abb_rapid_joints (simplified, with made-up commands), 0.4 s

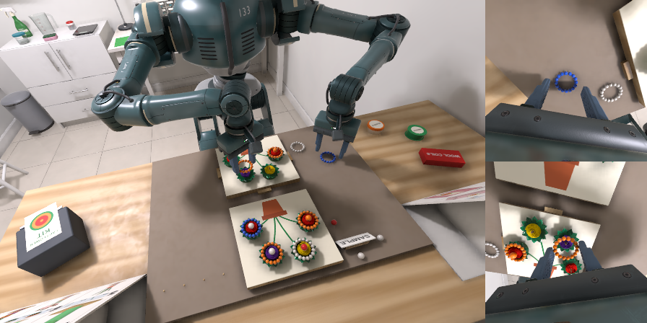R joints 79 21 -80 94 -100 97 47, 452 -41 94, 0 0 -100, 43 -90 0, 48. L joints 80 53 -89 107 -98 85 11, 438 230 49, 0 0 -100, -70 -71 0, 61. Torso joints 368. Base. Camera 875 -102 568, -67 9 -74, 23 97 -9
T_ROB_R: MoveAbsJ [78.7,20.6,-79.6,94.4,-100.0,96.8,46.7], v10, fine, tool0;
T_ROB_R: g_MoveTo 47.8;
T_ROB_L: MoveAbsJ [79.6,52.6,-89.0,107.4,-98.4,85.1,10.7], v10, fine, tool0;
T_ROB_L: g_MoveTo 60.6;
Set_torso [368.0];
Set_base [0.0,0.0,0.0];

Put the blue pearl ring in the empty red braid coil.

T_ROB_R: MoveAbsJ [77.1,20.8,-82.3,93.7,-101.9,93.5,46.2], v80, fine, tool0;
T_ROB_R: g_MoveTo 40.0;
T_ROB_L: MoveAbsJ [79.0,52.1,-91.7,106.3,-99.2,82.0,10.5], v50, fine, tool0;
Set_base [-0.1,0.1,0.0];
